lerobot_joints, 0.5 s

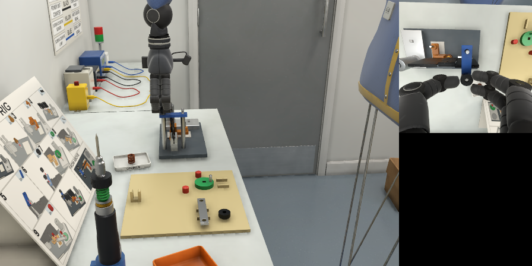R joints 104 33 -109 108 -75 8 73, 728 -134 138, 0 1 -100, -3 100 1, 22, tips 0 -23 158, 15 22 160, -15 21 160. Torso joints 688. Camera 622 989 520, 0 -93 -38, -100 0 -1
{"j1.pos": 104.1, "j2.pos": 32.9, "j3.pos": -109.5, "j4.pos": 108.2, "j5.pos": -75.0, "j6.pos": 7.5, "j7.pos": 72.5, "grip.pos": 15, "thumb_x.pos": 0.0, "thumb_y.pos": -23.1, "thumb_z.pos": 158.4, "index_x.pos": 15.2, "index_y.pos": 21.6, "index_z.pos": 160.3, "middle_x.pos": -15.2, "middle_y.pos": 21.4, "middle_z.pos": 160.3, "t1.pos": 688.2}

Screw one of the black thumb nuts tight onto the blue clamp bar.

{"j1.pos": 107.4, "j2.pos": 31.8, "j3.pos": -114.1, "j4.pos": 108.3, "j5.pos": -71.2, "j6.pos": 9.3, "j7.pos": 17.9, "grip.pos": 15, "thumb_x.pos": 0.0, "thumb_y.pos": -23.0, "thumb_z.pos": 158.4, "index_x.pos": 15.2, "index_y.pos": 21.7, "index_z.pos": 160.2, "middle_x.pos": -15.2, "middle_y.pos": 20.8, "middle_z.pos": 160.2, "t1.pos": 687.9}
